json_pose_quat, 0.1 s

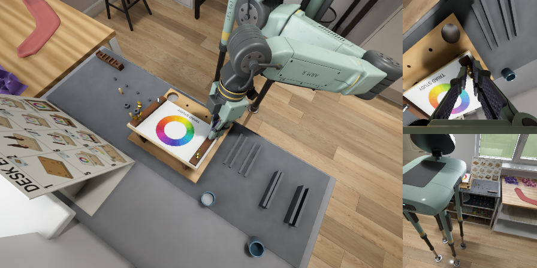R 599 100 892, 26 1 -97, 49 86 14, 11. Base. Camera 807 169 1375, -34 -18 -92, -57 82 5
{"arm": {"position": [0.599, 0.100, 0.892], "rotation": [0.124, 0.264, 0.956, 0.040], "gripper": 0.011}, "base": [0.000, 0.000, 0.000]}

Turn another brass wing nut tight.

{"arm": {"position": [0.599, 0.100, 0.893], "rotation": [0.124, 0.263, 0.956, 0.039], "gripper": 0.037}}
